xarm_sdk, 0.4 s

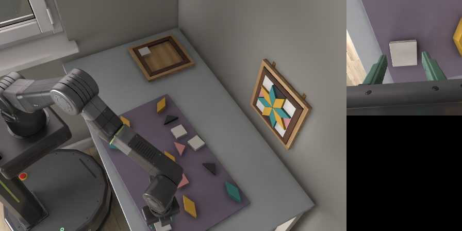R 183 -675 49, 0 0 -100, 93 -36 0, 60. Base. Camera -61 -997 1169, 41 44 -80, 73 -68 0
arm.set_servo_cartesian([183.3, -675.4, 48.7, 179.9, -0.2, 68.9])
arm.set_gripper_position(465)
base.move(0.0, 0.0, 0.0)

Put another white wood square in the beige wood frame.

arm.set_servo_cartesian([182.7, -675.1, 31.0, 179.9, -0.3, 68.9])
arm.set_gripper_position(156)
base.move(0.0, -0.2, 0.0)
